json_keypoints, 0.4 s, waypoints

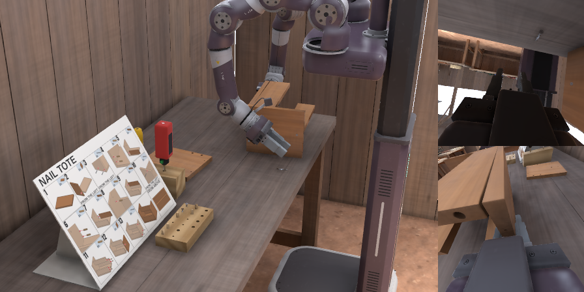R 343 -155 837, -7 94 -34, 100 8 0, 20. L 167 212 856, -82 -3 -57, 3 -100 0, 36. Base. Camera -264 1884 1663, 33 -85 -42, -93 -36 0
{"right": {"points": [351.8, -267.3, 877.6, 322.8, -156.4, 836.6, 362.9, -153.2, 836.6]}, "left": {"points": [264.9, 215.0, 924.6, 167.6, 183.8, 855.7, 165.7, 239.9, 855.9]}, "base": [0.0, 0.0, 0.000]}

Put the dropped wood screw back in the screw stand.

{"right": {"points": [352.1, -268.4, 879.0, 333.0, -156.9, 837.6, 353.0, -155.2, 837.8]}, "left": {"points": [288.3, 166.0, 882.4, 191.9, 133.9, 812.6, 189.6, 189.9, 812.5]}}
